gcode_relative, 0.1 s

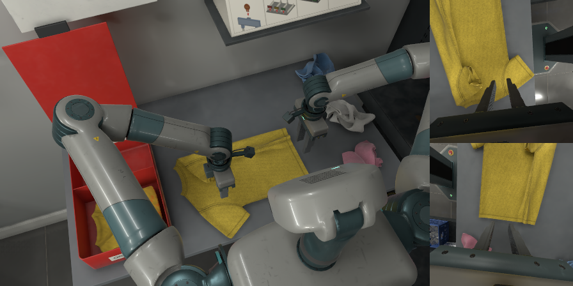R 470 -231 122, 0 0 -100, 100 0 0, 39. L 409 72 102, -1 0 -100, -100 0 1, 31. Base. Camera -77 187 1126, 54 -12 -83, -30 -95 -6

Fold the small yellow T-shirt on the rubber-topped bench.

T1 G91 G1 X1.2 Y0.2 Z-0.6
T2 G91 G1 X1.2 Y0.2 Z-0.6
M100 (base) -7.8 -0.4 0.0
